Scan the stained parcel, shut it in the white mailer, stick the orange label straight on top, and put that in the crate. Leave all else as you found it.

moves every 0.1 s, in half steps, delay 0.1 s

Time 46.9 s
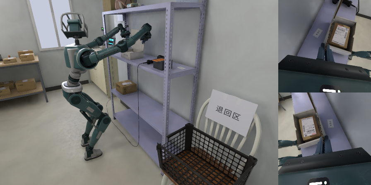C523 R508552695481569570592488536003e464549618 L472553755552569449423512437003e383553759

R493502497503522499500 L494500495499478497500
R489504495505530498500 L491500491498470495500
R485504495505534498500 L489500490498466495500
R484504497506536501500e500508434 L488498488496464494500
R484504497506536501500e496502443 L489500486495464496500
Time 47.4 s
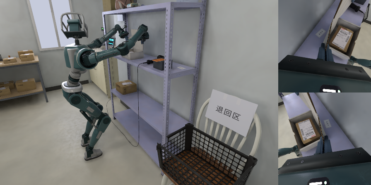C523 R505552694499566575598487513002e466554600 L470553754565566463441513420002e372562770

R483504499506536501500e493498450 L490500484494464493500
R483504499504534500500 L492500485494464493500
R482504500504534500500 L493500486494466495500
R484506501504536502500 L494500484494466495500
R483506503505534503500 L494500484494466495500
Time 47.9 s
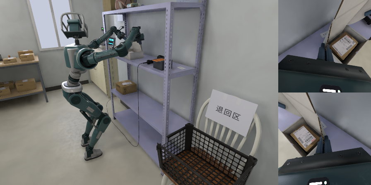C523 R501553694523562575597487481002e464553590 L468554750577562483469513406002e366563774

R484506506506534501500 L495498482494466493500
R484506506504534500500 L497500483494466493500
R484506506504534500500 L500500482494466495500
R485506508504534502500 L500500482494466495500
R487506509505532503500 L501500483494466495500
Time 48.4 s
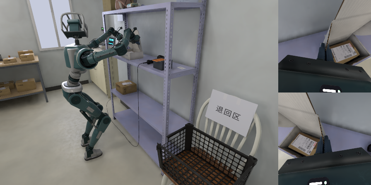C523 R497554695547557568585491449002e463550588 L467555746581557508503510401002e366561773

R486506511506532501500 L501500483493468492500
R486506511504532500500 L504500482493468492500
R488506512504532500500 L504498482493468492500e527482480
R488504512506532501500e497476540 L504498482492470494500
R490504513506530501500 L505498485492472494500
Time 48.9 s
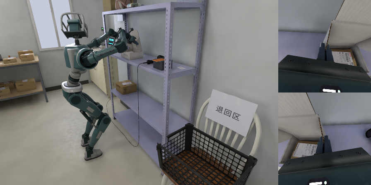C523 R494554697566553553565496424002e463545595 L467556743578553533536504407002e372558769

R490506511504526500500 L505500485494476495500
R491508509504518497500 L501500487496484494500
R491510505505508494500 L499502488500492491500
R489516499508502484500 L493508488506498483500
R485524495512500475500 L487516485512500475500
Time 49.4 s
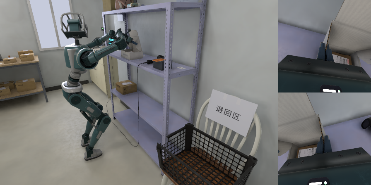C523 R492555698577549542547502412002e462542603 L467556740573549548555499417002e378556764

R483528494514498469500 L485520484514502469500
R483530494514498469500 L485522484517504468500
R485534495515498467500 L487524485517504468500e487522514
R486532498514498469500e507522503 L489524481516506470500e485482508
R487528499511498476500e498488510 L492520479514506476500e487432494
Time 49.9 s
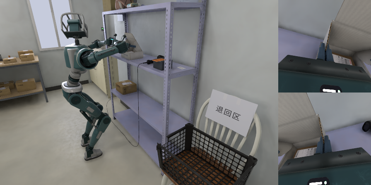C523 R488561696586519547547504412002e464549599 L464562738582519555556497417002e375563768

R491522500508498484500e486454516 L496516485508506484500e489406481
R495516502502498492500e481444517 L498508490504506491500e491424482
R496510503497500496500e482454516 L499504493502506496500e493456488
R499508502496500498500e489474510 Le494478495
hold
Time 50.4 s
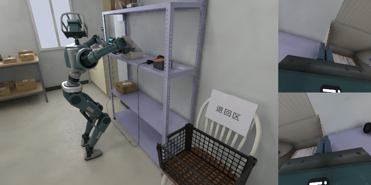C523 R486564695588502548547505412002e461540602 L462566737583502556556496417002e373546765

hold
L503498493
R501506503497500501540
R501506503497500501540
R501504503497500501540
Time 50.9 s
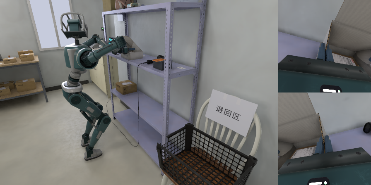C523 R486565695588502548548504412010e461539602 L462566737584502555555496417002e373545764

R501500503498500499540
R502498501498500499532
hold
hold
hold
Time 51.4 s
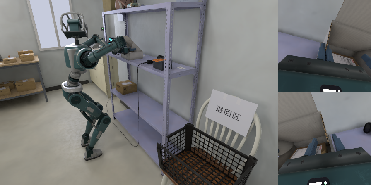C523 R486565695588502548548503412055e461539602 L462566736584503554554496416002e373545764

R496498498
R482496487500506500500
R464494474501512498500
R450492465501514498500e493482519 L499498502501500498500
R445488463498514499500e481462522
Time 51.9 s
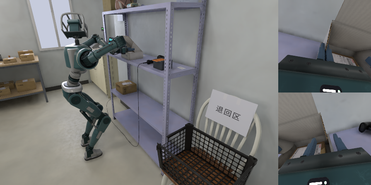C523 R481565692590502543543503410056e461539603 L462566736584503554554496416002e373545764

R450480470486510496500e471446515
R458474480477502493500e470450499 L500500500
R469470490470494493500e473458483
R476470495468490494500
R478470496468490494500
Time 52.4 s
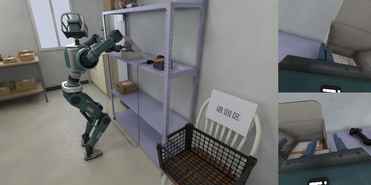C523 R470558686591504541541485410056e454527604 L462566736584502554554496416002e373545764

R477470498466488493500
R478470499468488494500
R478472499468488494500
R478470499468488494500
R482468500468488494500
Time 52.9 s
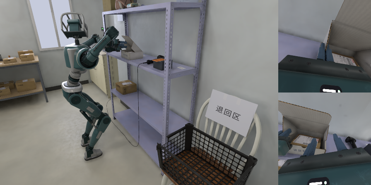C523 R463550685587513548548455425056e448520596 L462566736584502554554496416002e373545764

R485468504468488494500
R489468506466488493500
R493466510466490493500
R496464514468490492500
R499462517468488492500
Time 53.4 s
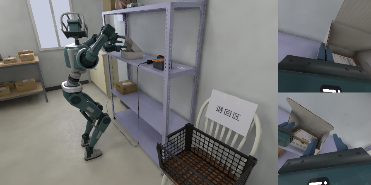C523 R460541687583522551551431448056e442516590 L462566736584502554554496416002e373545764

R504460520468488494500
R508458526468488494500
R511458529466488493500
R513458528467488491500
R513456528468488492500
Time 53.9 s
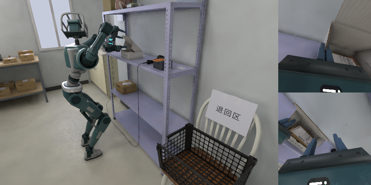C523 R462530693579533551550416478056e438512592 L462566736584502554554496416002e373545764

R513456528468488492500
R515460529466488493500
R521472530468490492500e490488535
R528486529472490494500e495494535
R537506529477492493500
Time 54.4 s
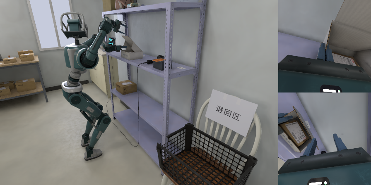C523 R466521701577543548544411509056e436509601 L462566736584502554554496416002e373545764

R542524528480494495500
R535528523486496496500
R526522515493496497500
R516512508496498498500
R509506504498500499500
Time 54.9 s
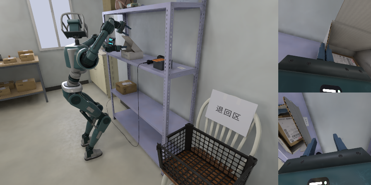C523 R475526707576547545541412524056e439511608 L462566736584502554554496416002e373545764

hold
hold
hold
R494508495
R485516489500502500500
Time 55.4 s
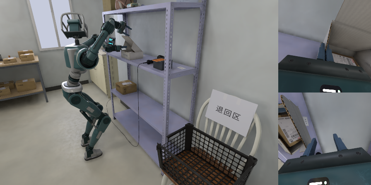C523 R476527708576547545540412524056e439511609 L462566736584502554554496416002e373545764

R482520487498502504500
R481524489496502509500
R485530491493502514500
R488534492490500517500
R493536497489500519500
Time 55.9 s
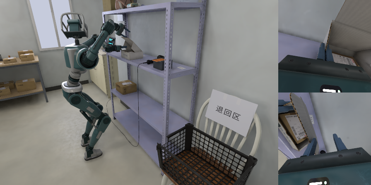C523 R471533705573554542547416527055e439511608 L462566736584502554554496416002e373545764

R498540499488500521500
R504544502487500523500
R507542503488500521500
R511540505489500519500e510510520
R514538507487500518500
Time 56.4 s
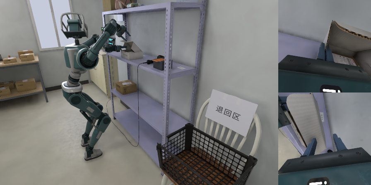C523 R471542705561571535562429535055e442514611 L462566736584502554554496416002e373545764

R516534508488500516500
R520532509491500514500
R522528510495500511500
R524526511495500506500
R523524513496502505500
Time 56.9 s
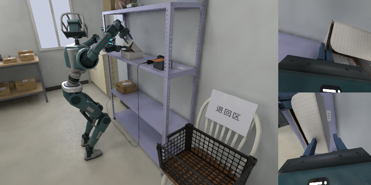C523 R475549707550581530571442540055e445518617 L462566736584502554554497416002e373545764

R521520512497502505500
R518512509498500504500
R514506504
hold
hold
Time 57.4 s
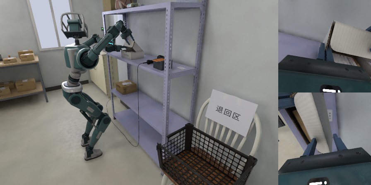C523 R478552709547584527573446542056e447520621 L462566737583503555555497417003e373545764

R498504499501500498475
R494508495
R492510494
R494508495
R495508497
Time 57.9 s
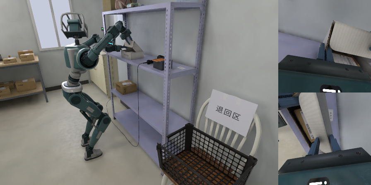C523 R477553708548583528572445542033e447520619 L462566737584502555555497416002e373545764

hold
hold
R500500500500500500500 Le496488498
hold
hold
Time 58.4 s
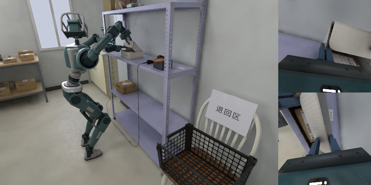C523 R476553707548583528572445542033e447519618 L462566737584502554554497416002e373544764

hold
R500500500
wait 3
L498500499498502499514
R500500500500500500503
L498500499499500497500
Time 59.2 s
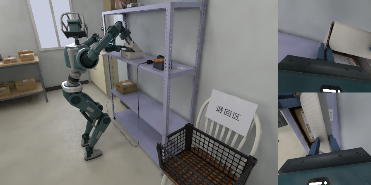C523 R476553707548583528572445542033e447519618 L462566736584503554554497416009e373543764

hold
R502502501
L493500497
L479500488
R500506500502500496500 L463498480e495486497
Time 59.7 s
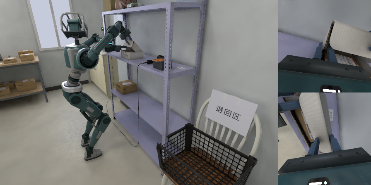C523 R476552707548583528572445542036e447519618 L461566736584502554554496416016e373543764

R498514499503500493500 L454498476e492468489
R495522497505500489500 L454498476499502502500e487464490
R493526497509502485500 L459500483499504506500e480474500
R492526494511500481497 L469500494498506510500
R490526493511500481500 L483498503497508512500
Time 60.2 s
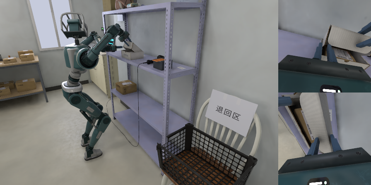C523 R474556706556576532566435538037e447519615 L449565730585504552552497415016e370537763

R490526493511500481500 L490498511497512516500
R491526496511500481500 L491498515497514521500
R493522497508500484500 L490498517496516522500
R495520496505500489500 L490498517494516522500
R495518496 L489498519494516522500e439512527
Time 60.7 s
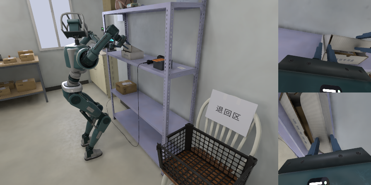C523 R472562705568562539554422531035e447518611 L446565733589521540541502409016e356536769

R495514497499500502500 L488498516496518522500
R496510498497500505500 L487498518496518522500
L487496518494516522500
L487496518494516522500
L488498516496516522500
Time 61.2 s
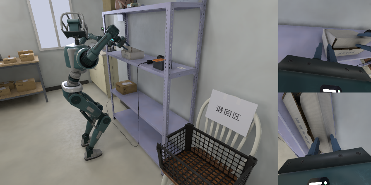C523 R471565704567563539555422531035e447518610 L442564738588542524525503403016e340538774

L489498515496514518500
L492498512496510514500
L495500506498506508500
L498500504
L499500502501502503500
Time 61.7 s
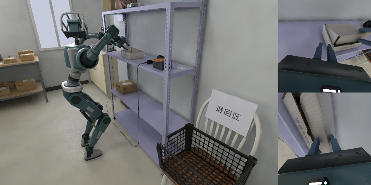C523 R471565704567563539555422531035e447518610 L440564740584553514515503401016e333539776

hold
hold
R502502501499500502504
R498504499494500508500
R496508498489502519500
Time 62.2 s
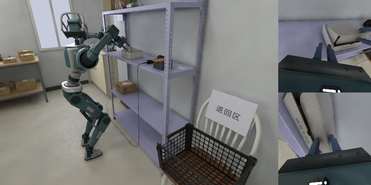C523 R470565704566564538556423532035e447518610 L440563740583554514514503401016e333540776

R495510497486502524500
R495508497485500526500
R495508497485500526500
R493512497485500526500
R493514497487500523500
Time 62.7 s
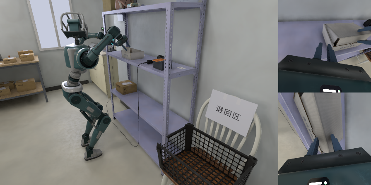C523 R469567703550582528571443540040e449520613 L440564741583554514514503401016e333539776

R491518496488500521500
R491522496491500515500
R494524495493500510500e502504505
R495524496497500505500
R496526498
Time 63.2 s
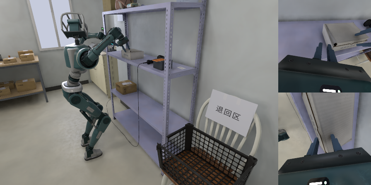C523 R467572702537590521578457545040e450523616 L440564741583554514514503401016e333540776

R498524499
R498522499
R500516500
R500510500
hold
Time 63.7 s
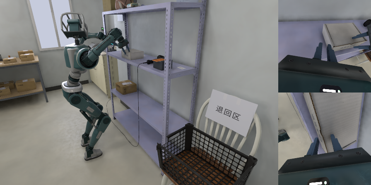C523 R467577702537590521579457545040e452524616 L440564740583554514514503401016e333540776

hold
R496482494
R494458484500500500500
R498438466503500493500
R506438445506500487500
R520454421511500481500
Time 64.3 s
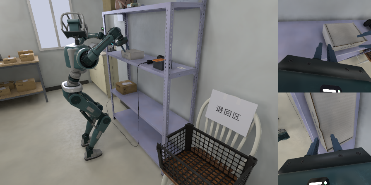C523 R466569698539589522578455544039e450522611 L440564741583554514514503401016e333540776

R531472406514500476500e491506383
R534482399515500474500e488520375
R534484399515498474500e487538377
R534484399515500474500e485554376
R536484400515500474500e482570383
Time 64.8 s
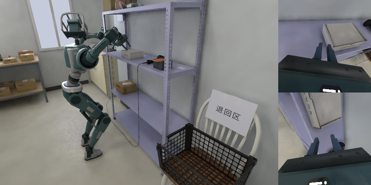C523 R474561673558575533565434537039e448526581 L440564741583554514514503401016e333540776

R536486400514500476500e477584390
R538490401514500476500
R541492402513500477500
R546494402512500479500
R549496401512500479500
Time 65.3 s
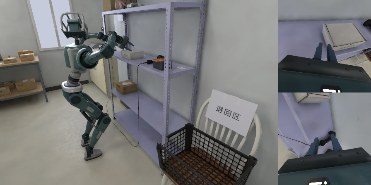C523 R484557646573554543547416527039e441551551 L440564740583554514514503401016e333540776

R550500402512500479500
R551502405511500481500
R553504406509500482500
R555506406509502482500
R557510407509502485500e452570493
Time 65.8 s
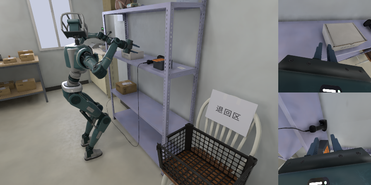C523 R498557619581535548530406518039e426582539 L440564741583554514514503401016e333540776

R559512408509500485500e461560499
R558512410509500485500e468550503
R558512410507500486500e475534502
R553510416506500487500e487524505
R541508437505500489500e494516504
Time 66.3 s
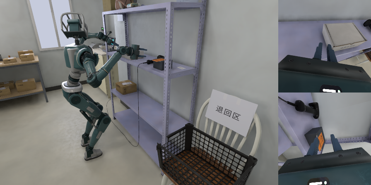C523 R514560594585519550516402510039e416597538 L440564741583554514514503401016e333540776

R525504461503502493500e496510503
R512502479502502496500e498500499
R507500490e497494496
R504502495
R501500498
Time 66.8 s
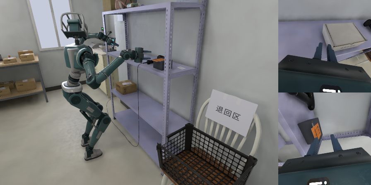C523 R520562584586512550510401506039e415599538 L440564741583554514514503401016e333540776

hold
hold
R504524502500500500486
R509548504
R514552507
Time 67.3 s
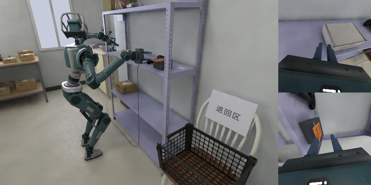C523 R521565584586512550510401507035e414599538 L440564741583554514514503401016e333540776

R517544510e498508504
R523530513
R526516515
R526506515e517468492
R523504513e515464492
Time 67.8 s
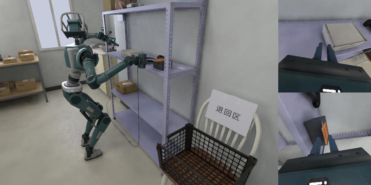C523 R527574587586512550510401506025e415599539 L440564741583554514514503401016e333539776

R515502509e511478496
R509502504e506492501
hold
hold
hold
hold
